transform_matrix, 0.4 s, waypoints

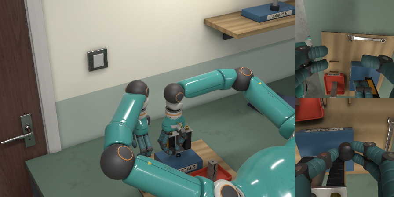R 447 61 1007, -1 1 -100, 25 97 0, 18, tips 0 -17 145, 12 17 146, -12 19 146. L 438 233 1082, 0 1 -100, 97 -26 0, 46, tips 0 32 129, 12 -31 131, -12 -31 131. Base. Camera -500 986 1962, 67 -57 -49, -65 -76 -1
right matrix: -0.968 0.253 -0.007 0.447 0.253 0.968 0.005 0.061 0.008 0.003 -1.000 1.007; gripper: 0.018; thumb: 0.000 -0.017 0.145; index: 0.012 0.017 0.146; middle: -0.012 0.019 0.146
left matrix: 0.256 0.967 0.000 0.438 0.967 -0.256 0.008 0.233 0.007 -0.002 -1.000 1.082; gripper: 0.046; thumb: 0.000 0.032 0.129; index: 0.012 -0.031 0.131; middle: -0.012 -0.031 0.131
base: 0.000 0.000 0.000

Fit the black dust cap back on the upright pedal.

right matrix: -0.821 0.571 -0.014 0.454 0.571 0.821 0.002 0.046 0.012 -0.006 -1.000 1.084; gripper: 0.003; thumb: 0.000 -0.009 0.142; index: 0.012 0.011 0.144; middle: -0.012 0.011 0.144
left matrix: 0.256 0.967 0.000 0.438 0.967 -0.256 0.007 0.233 0.007 -0.002 -1.000 1.082; gripper: 0.047; thumb: 0.000 0.032 0.130
